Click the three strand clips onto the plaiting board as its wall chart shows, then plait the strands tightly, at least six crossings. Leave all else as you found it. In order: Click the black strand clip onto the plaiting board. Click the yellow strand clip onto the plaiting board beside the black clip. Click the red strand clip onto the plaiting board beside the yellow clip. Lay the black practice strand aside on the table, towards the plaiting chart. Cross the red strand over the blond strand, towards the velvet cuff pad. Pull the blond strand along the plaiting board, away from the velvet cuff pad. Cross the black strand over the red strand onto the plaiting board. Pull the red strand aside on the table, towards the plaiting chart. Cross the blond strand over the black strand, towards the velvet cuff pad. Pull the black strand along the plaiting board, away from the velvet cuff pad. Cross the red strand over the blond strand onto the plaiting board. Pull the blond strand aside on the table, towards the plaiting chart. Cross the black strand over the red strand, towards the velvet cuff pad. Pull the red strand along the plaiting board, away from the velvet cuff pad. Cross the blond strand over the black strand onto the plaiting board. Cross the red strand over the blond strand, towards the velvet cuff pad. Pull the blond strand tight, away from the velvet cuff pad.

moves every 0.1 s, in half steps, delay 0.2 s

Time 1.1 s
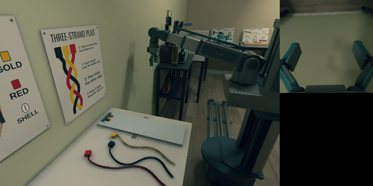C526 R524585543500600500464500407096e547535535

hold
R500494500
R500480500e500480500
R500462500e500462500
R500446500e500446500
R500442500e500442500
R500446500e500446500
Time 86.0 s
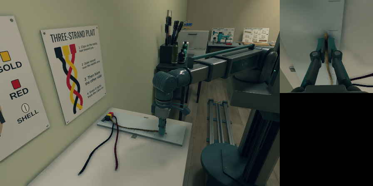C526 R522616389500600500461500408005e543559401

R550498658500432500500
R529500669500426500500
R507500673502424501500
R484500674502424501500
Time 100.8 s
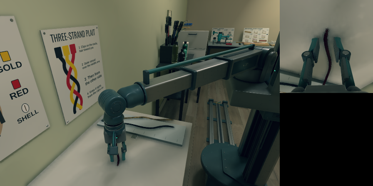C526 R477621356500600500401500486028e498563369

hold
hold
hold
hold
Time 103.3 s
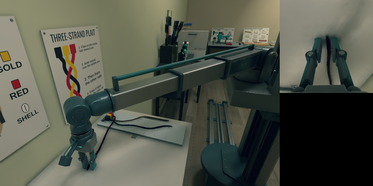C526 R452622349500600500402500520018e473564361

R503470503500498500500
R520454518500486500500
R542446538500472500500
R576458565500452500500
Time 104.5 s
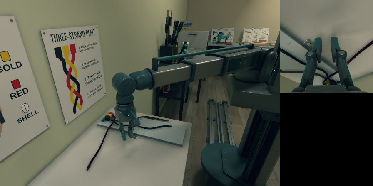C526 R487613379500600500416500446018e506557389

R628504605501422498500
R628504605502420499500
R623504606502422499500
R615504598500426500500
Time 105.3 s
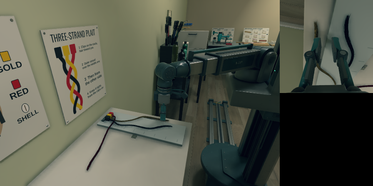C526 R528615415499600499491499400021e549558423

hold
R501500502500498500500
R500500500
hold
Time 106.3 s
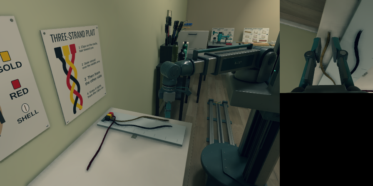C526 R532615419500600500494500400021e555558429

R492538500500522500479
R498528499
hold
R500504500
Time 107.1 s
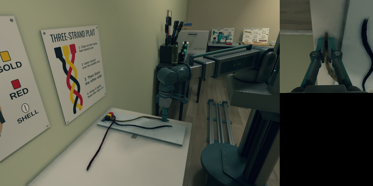C526 R529623419500600500470500405005e552564428

R502492501500488500500
R502480499500476500500
R507458489500458500500
R509442471500454500500
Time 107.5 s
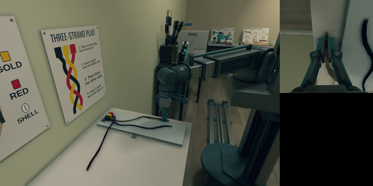C526 R529622419500600500471500404005e552564428

R514438431500482500500
R512444391500522500500
R495458358500554500500
R472472346500570500500
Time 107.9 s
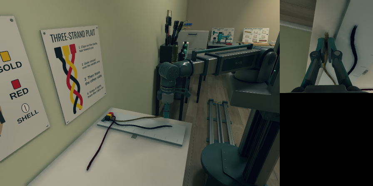C526 R531614415500600500492500400005e554557425

R443486345498574499500
R421496351498576499500
R402500361498576499500
R389502372498576499500
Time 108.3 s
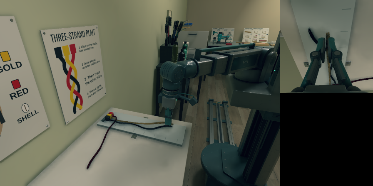C526 R529608393499600501463501407005e549552402

R375502385498574499500
R365508399500574500500
R359524416499572502500
R360542433499568502500
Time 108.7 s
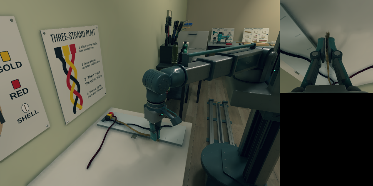C526 R510608366500600500422500437005e530552381

R384556451499556502500
R413560467499540502500
R451554481499524502500
R479542493
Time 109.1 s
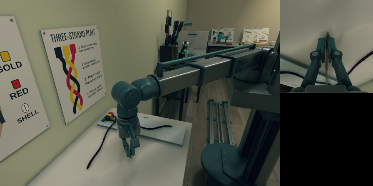C526 R486614353500600500404501473005e507557367

R494524498
R500512500
hold
hold
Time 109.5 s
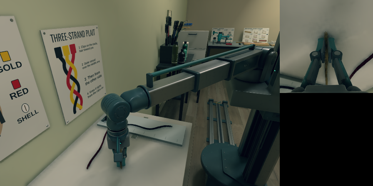C526 R480622351500600500401500483005e501564365

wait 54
R500500500500500500513
R500498500
hold
hold
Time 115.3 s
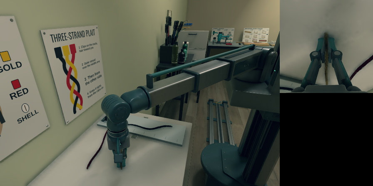C526 R480622351500600500401500483005e501564365

hold
hold
R500496500
R500484500
R505468505500496500500
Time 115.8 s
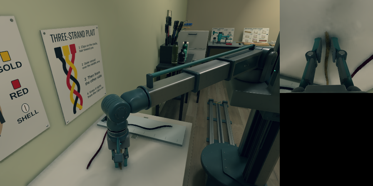C526 R480622351500600500401500483018e501564365

R518450519500486500500
R539446539500470500503
R569462569500448500500
R593486594500432500505
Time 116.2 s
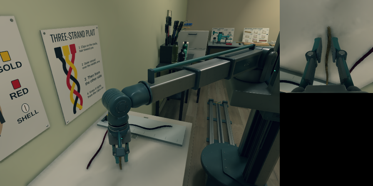C526 R481616353500600500402500479018e502560366

R606502608500422500500
R610506611500418500500
R612506610501416498500
R612506610501416498505
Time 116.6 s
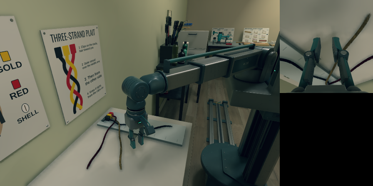C526 R497613368499600500418499443023e516556380

R610506611501418498500
R604504608500420500500
R597504597502428501500
R580504581502438501500
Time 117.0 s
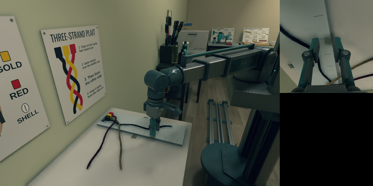C526 R516614388500600499456499410028e535557398

R559504559502456499500
R536502536501472498500
hold
R506500508500494500500
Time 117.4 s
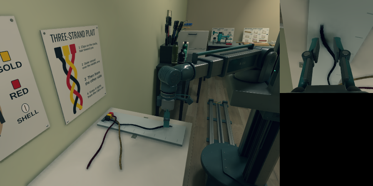C526 R529615401500600500489500401028e551558412

hold
hold
hold
R499502498500494500500
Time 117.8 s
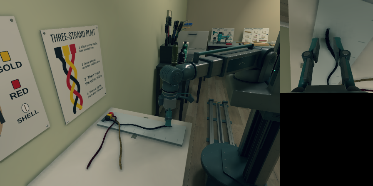C526 R530615403500600500493500400028e553558415

R499506496500484500500
R500512494500470500500
R500520492500462500500
R500522494500470500500
R499522496500484500472
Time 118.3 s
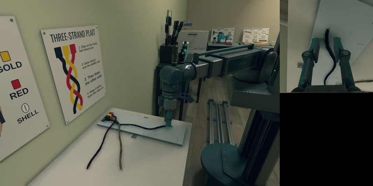C526 R530616402500600500501500400028e553559414

R499516498
R500508500
hold
hold
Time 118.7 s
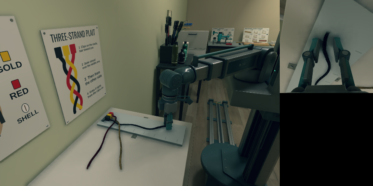C526 R530619401500600500514500401024e552562413

hold
R500500500500502500500
R501496498500514500500
R504488501500530500500
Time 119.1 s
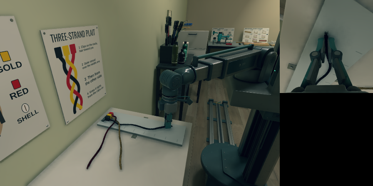C526 R530620401500600500514500401005e552562413

R509478513500548500500
R514470535500552500500
R521476580500516500500
R523486626500472500500
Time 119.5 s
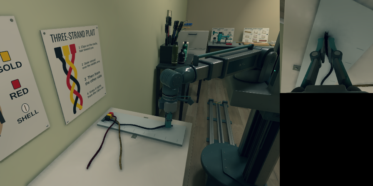C526 R531618402500600500500500400005e553560414

R512496662500436500500
R491500677500420500500
R462502680502416501500
R438502676502414501500
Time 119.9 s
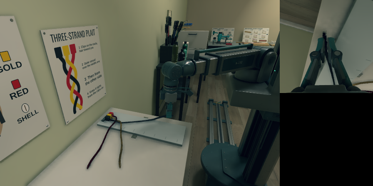C526 R534615420500600499505499400005e557558430

R416500666502416501500
R400500654504416501500
R394500630504424501500
R399500604504436501500
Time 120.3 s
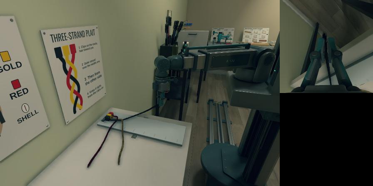C526 R527615447500600499547499412005e550558455

R422500571502452501500
R447500544502468501500
R479500515500488500500
R506500491499506502500
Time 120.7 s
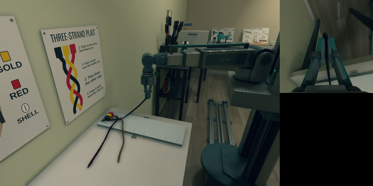C526 R508615469500600500581499442005e533558470

R538500464499524502500
R565500442500538500500
R586500415500552500500
R598500391500564500500
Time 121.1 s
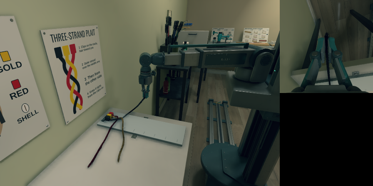C526 R507615470500600500582500442005e533558470

R598500370500572500500
R589502356498576499500
R571504347498578499500
R553508344498574499500
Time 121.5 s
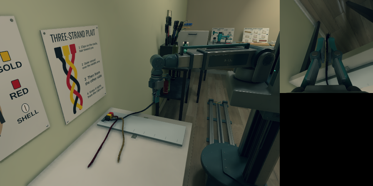C526 R523615453499600501557501418005e548558456

R535518364498564499500
R523528394498548499500
R512534437498530499500
R504534470
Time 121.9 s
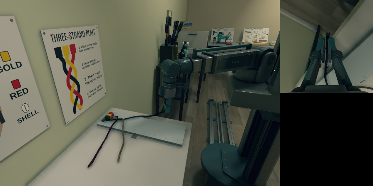C526 R534616427499600501517501401005e558559435

R500524492
hold
R498504499
hold
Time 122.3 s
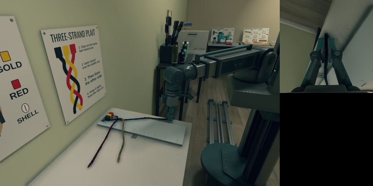C526 R536622419500600500504500400005e559563429

hold
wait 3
R500500500500500500513
hold
hold
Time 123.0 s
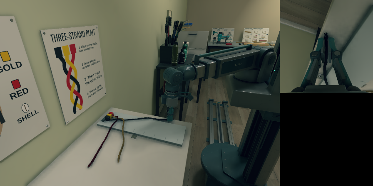C526 R536622419500600500504500400005e559564429

R500498500
hold
R500488500
R500476500
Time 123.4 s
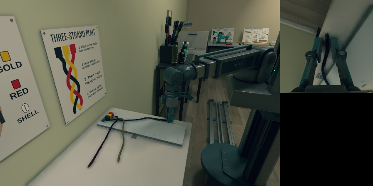C526 R536622419500600500504500400018e559564429

R486458490500510500500
R465446474500522500503
R433454449500542500500
R402474425500560500500
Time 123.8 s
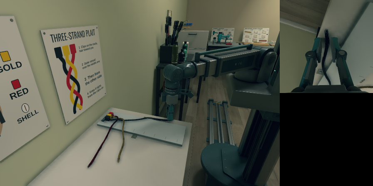C526 R535617418499600500501500400018e559561428

R379494409500574500500
R369502400500580500500
R369504400498582499500
R369504400498584499504
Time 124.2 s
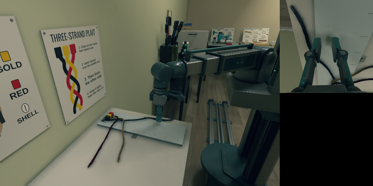C526 R518613406500600500466500406021e544556418

R370504402500584500500
R368504402500584500500
R371504400499582502500
R369504400499582502503
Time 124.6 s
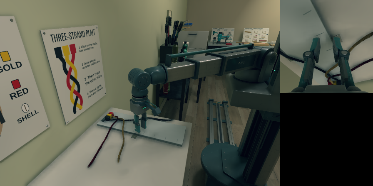C526 R495613388501600500425501434025e520557401

R370504402499582502500
R368504402499582502500
R377504408499578502500
R388504413500570500500
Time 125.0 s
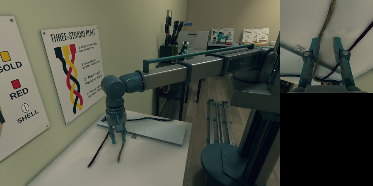C526 R473614371500600501403500477028e498557384

R412504432500556500500
R438502453498540501500
R465500474499524502500
hold
